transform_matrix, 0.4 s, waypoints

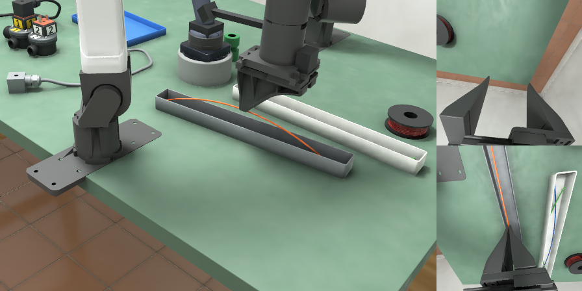R 183 -121 878, -3 0 -100, -14 99 0, 2. L 400 296 959, 6 4 -100, -2 100 4, 75. Camera 590 -696 1264, -52 66 -55, 76 64 5
right matrix: -0.990 -0.139 -0.028 0.183 -0.139 0.990 -0.004 -0.121 0.028 0.000 -1.000 0.878; gripper: 0.002
left matrix: -0.998 -0.022 0.065 0.400 -0.020 0.999 0.043 0.296 -0.066 0.041 -0.997 0.959; gripper: 0.075

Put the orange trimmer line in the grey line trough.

right matrix: -0.988 -0.150 -0.019 0.186 -0.150 0.989 0.006 -0.119 0.018 0.009 -1.000 0.857
